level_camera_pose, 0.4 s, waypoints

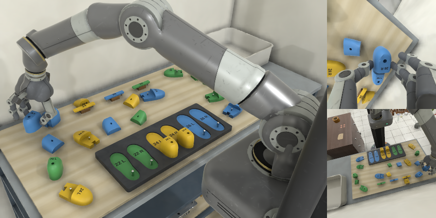R -420 684 877, -22 97 8, -91 -24 35, 42, tips 0 -33 177, 30 54 180, 0 33 180, -30 54 179. Base. Camera 781, 2 59 81, 100 -3 0
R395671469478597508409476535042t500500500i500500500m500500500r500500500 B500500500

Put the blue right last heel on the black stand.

R407667470477597507407476528025t500532487i500547494m500453478r500549493
